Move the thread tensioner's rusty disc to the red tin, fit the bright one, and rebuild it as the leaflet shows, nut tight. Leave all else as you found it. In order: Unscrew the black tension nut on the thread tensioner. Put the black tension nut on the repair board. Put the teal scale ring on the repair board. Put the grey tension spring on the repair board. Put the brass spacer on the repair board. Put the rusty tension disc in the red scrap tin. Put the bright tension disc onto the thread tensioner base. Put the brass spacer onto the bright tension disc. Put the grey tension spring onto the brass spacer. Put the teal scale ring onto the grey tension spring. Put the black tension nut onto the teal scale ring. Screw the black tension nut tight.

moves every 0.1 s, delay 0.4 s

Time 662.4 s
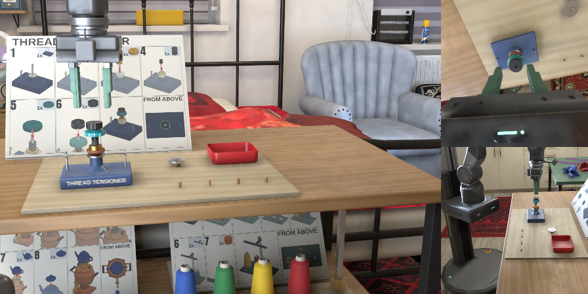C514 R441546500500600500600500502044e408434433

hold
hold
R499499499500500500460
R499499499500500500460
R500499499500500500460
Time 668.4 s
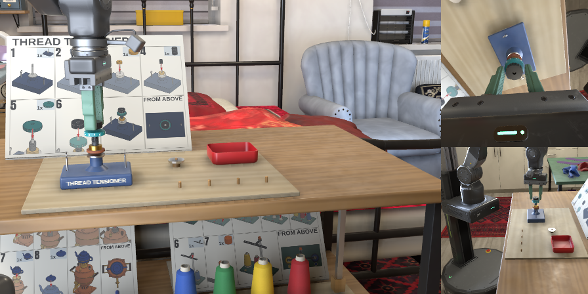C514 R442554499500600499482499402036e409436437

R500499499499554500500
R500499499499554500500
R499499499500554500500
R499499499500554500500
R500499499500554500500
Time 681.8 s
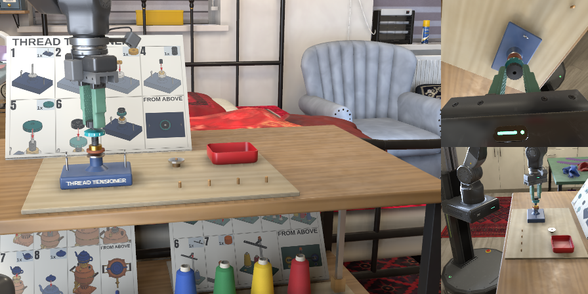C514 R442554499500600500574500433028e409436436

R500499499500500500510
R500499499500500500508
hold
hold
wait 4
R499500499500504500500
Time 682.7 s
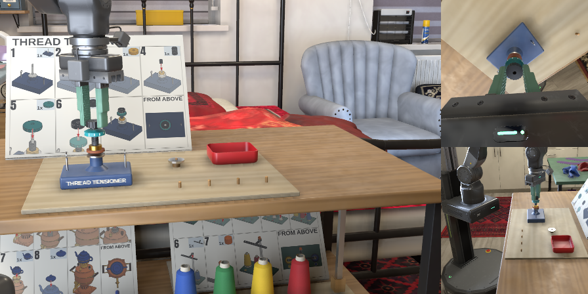C514 R442554499500600500590500456028e409436436

R499500499500523500500
R500500499500544500500
R500499499500553500500
R500499499500554500500
R500499499500554500500
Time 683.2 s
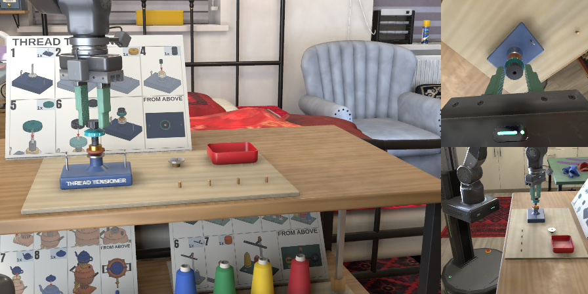C514 R442554499500600500586500449036e409436436

R500499499499554500500
R499499499499554500500
R499500499500554500500
R500500499500554500500
R500499499500554500500
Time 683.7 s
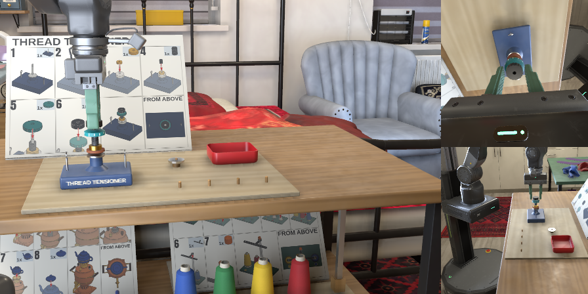C514 R442554499500600500503500400036e409436436

R500499500500554500500
R500499499500554500500
R500500499499554500500
R500500499499554500500
R499499499500554500500
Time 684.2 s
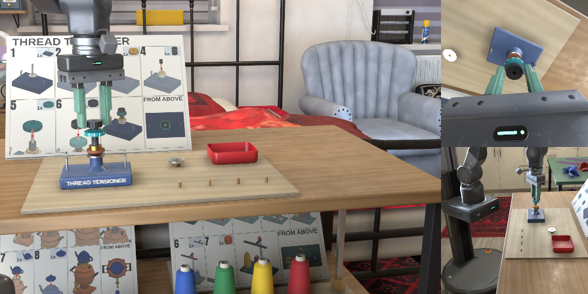C514 R442554499500600500416500446036e409436436

R499499499500554500500
R500499499500554500500
R500500499500554500500
R500499499500554500500
R500499499500554500500
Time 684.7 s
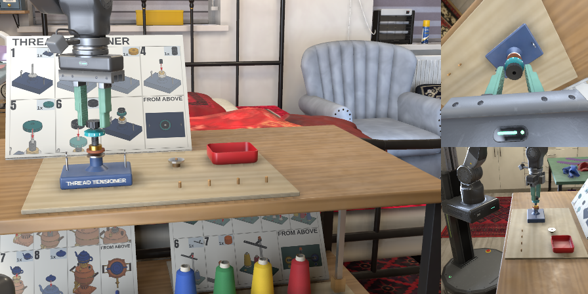C514 R442554499499600500411500546036e409436436

R500499499500555500500
R500499499499555500500
R499499499499554500500
R499500500500554500500
R500500499500554499500
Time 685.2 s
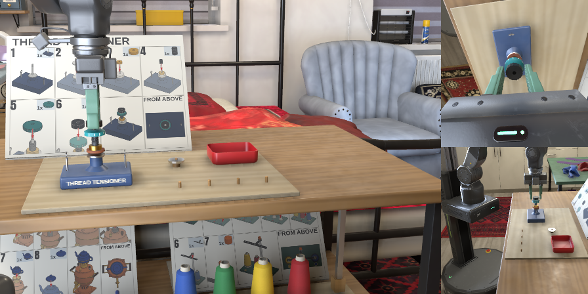C514 R442554499499600500494500600036e409436436

R500500499500554499500
R500499499500554500500
R500499499500550500500
R500499499500531500500
hold
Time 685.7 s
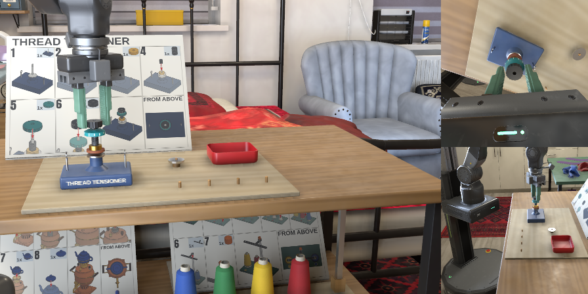C514 R442554500500600500583500555036e409436436

hold
R500499499500500500464
hold
hold
hold
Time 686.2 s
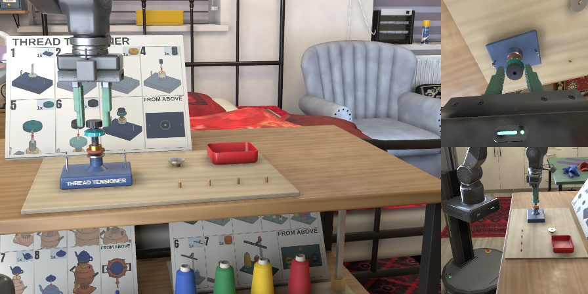C514 R442554500500600500600500500036e409436436

R499500499
hold
R499500499500496500500
R499500499501477500500
R499500499501457500500
R499500499500448500500
R499500499501446500500
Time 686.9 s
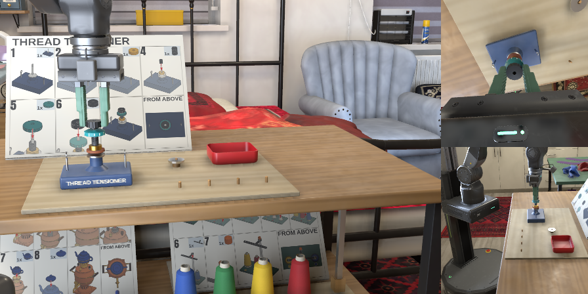C514 R442553500500600500600500500028e409436436

R500500499501445500500
R500500499500445500500
R500500499500446500500
R500500499501446500500
R500500499501446500500
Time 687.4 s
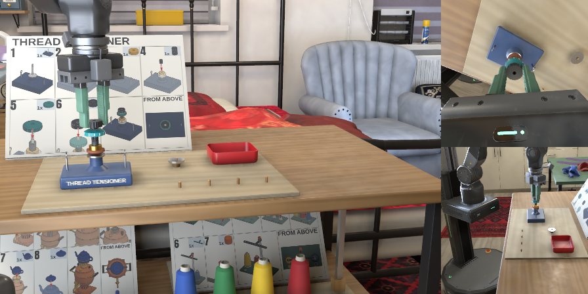C514 R442553500500600500565500576028e409436436

R500500499500446501500
R500500499500446501500
R500500500501446500500
R500500500501446500500
R500500500501446501500
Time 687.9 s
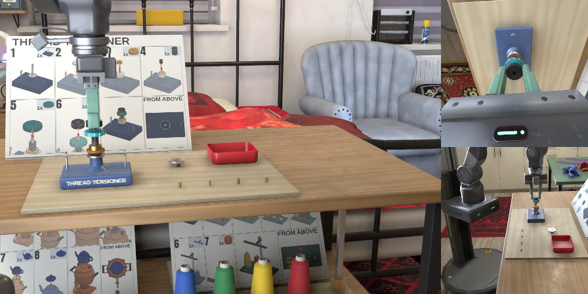C514 R442553499500600500468500595028e409436436

R500500500501446501500
R500500500501446501500
R500500500500446501500
R499500500500445501500
R499500500500445501500
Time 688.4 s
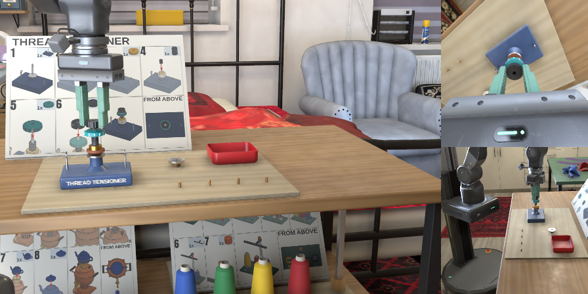C514 R442553499500600499402500520028e409436436

R499500500500446501500
R499500500500446501500
R499500500500446501500
R499500500500446501500
R499500500500446501500
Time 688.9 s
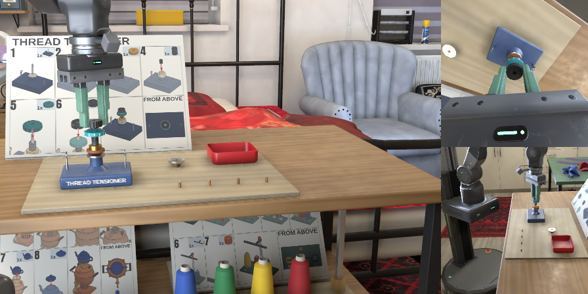C514 R442553499501600499433500426028e408436436

R499500499500446501500
R499500499500446500500
R499500499500446500500
R499500499500449501500
R499500499500469500500
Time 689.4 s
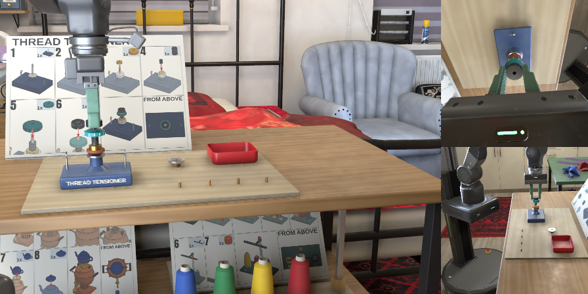C514 R442553499501600500530500405028e409436436

R499500499500489500500
hold
hold
R499500499500501500510
R499500499500501500508
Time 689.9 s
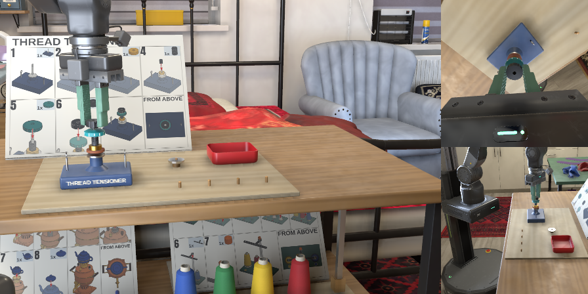C514 R442553500500600500589500455028e409436436

hold
hold
R500499499500503500500
R500499499500522500500
R500499499500541500500
R500499499500549500500
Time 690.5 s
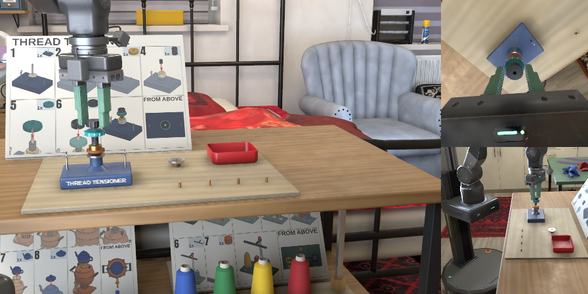C514 R442553500500600500589500455038e408436436

R500499499500551500500
R500500499500551500500
R500500499500551500500
R500499499500551500500
R500499499500551500500
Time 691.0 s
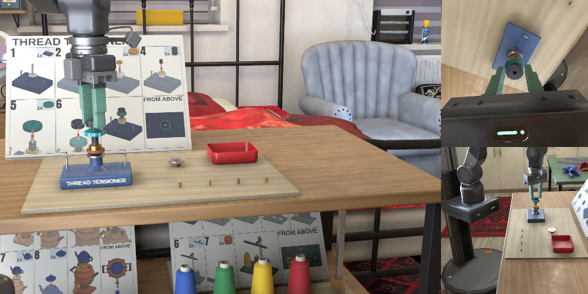C514 R442553499500600500555500417036e408436436

R500499499500551500500
R499500499500551500500
R499500499500551500500
R500499499500551500500
R500499499500551500500
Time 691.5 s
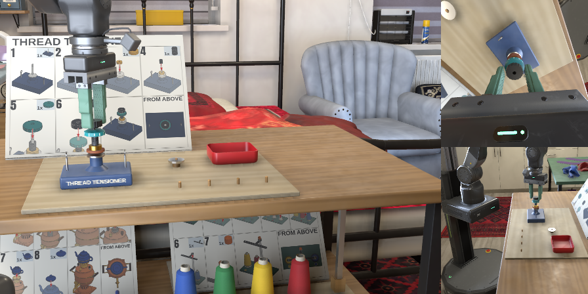C514 R442553499500600500461500408036e409436436

R500499500500551500500
R499500500500551500500
R500500499500551500500
R500499498500551500500
R500499499500552501500
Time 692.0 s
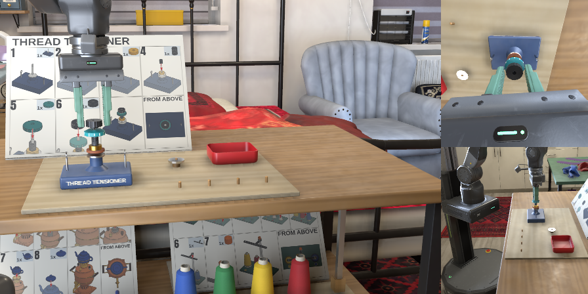C514 R442553499500600500402500481036e409436436

R499499499500551501500
R500500499500551500500
R500499499500551500500
R500499499500551500500
R500499499500551500500
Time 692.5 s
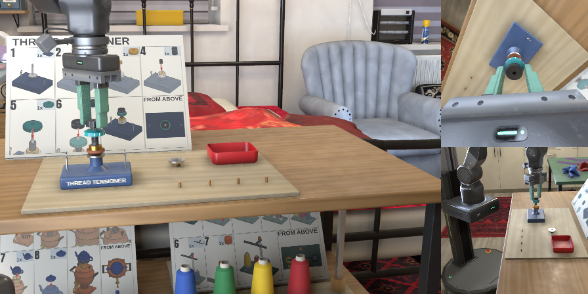C514 R442553500499600500430500571036e409436436

R499500499500551500500
R499500499500551500500
R500499499499547500500
R500499499500529500500
R500500500500510500500
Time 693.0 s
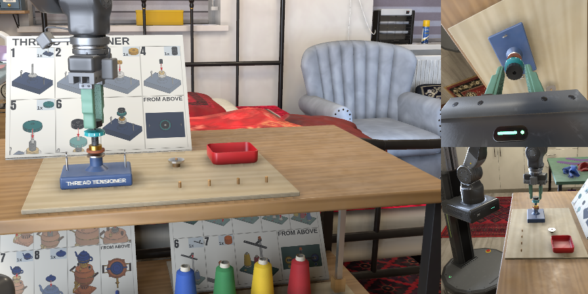C514 R442553499499600500520500598036e409436436

R500499499
R500499499500500500464
hold
hold
hold
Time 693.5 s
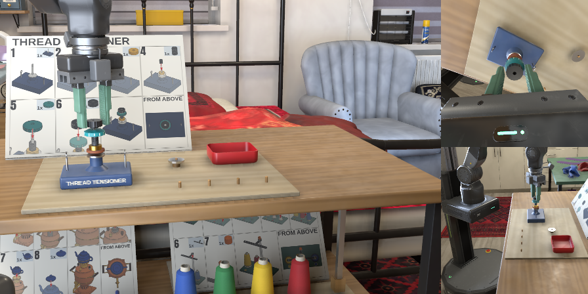C514 R442553500500600500576500565036e409436436

R500500499500496500500
R500499499500477500500
R500499499501456500500
R500499499501447500500
R500499499501446500500
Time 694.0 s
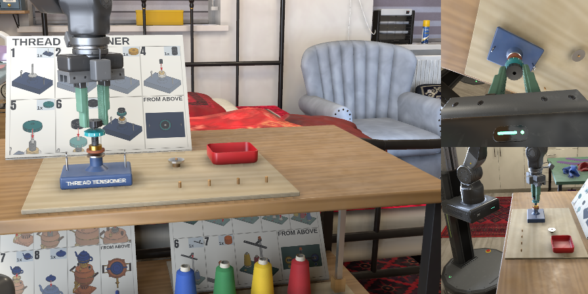C514 R442553500500600500576500565028e409436436

R500499499501446500500
R500499499501446500500
R500499499501446500500
R500498500501445500500
R500498500501445501500
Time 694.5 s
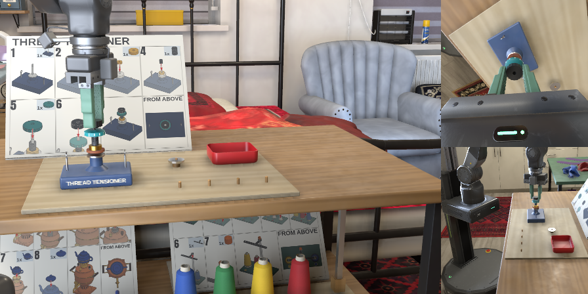C514 R442553499500600500509500600028e409436436

R500497500501446501500
R500496500501446501500
R500496499501450501500
R500498499500469500500
R499499499500489500500
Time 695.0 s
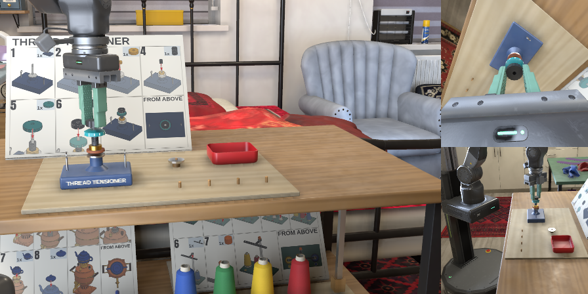C514 R442553499500600499419501558028e409436436

hold
hold
R500495499
R500490499500501500500
R503486498500507500500
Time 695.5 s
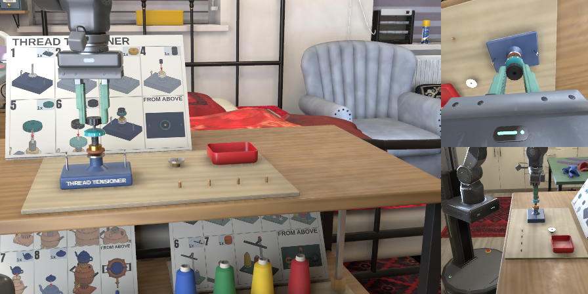C514 R442552499499600500400499493028e409436436

R508485497500515500500
R515489496500524500500
R521495494499531500500
R527502493499534500500
R531506492500534499500
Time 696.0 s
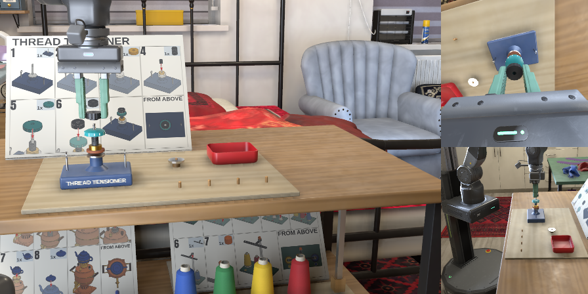C514 R442549499499600500400499497028e408435434

R532510491500534499500
R532513491500533500500
R532516491500533500500
R532517491500534499500
R532519491500534499500
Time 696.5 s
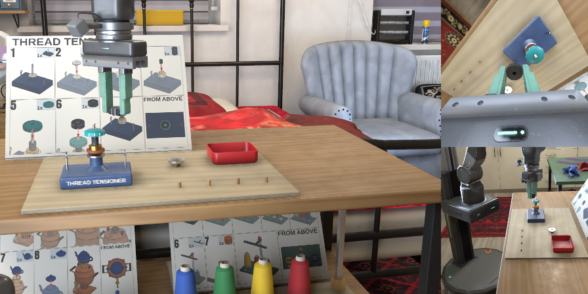C514 R455547496499600499414500552028e413435433

R530520492500534499500
R525520493500534500500
R518519495500532500500
R511518496500525499500
R505516498500516499500
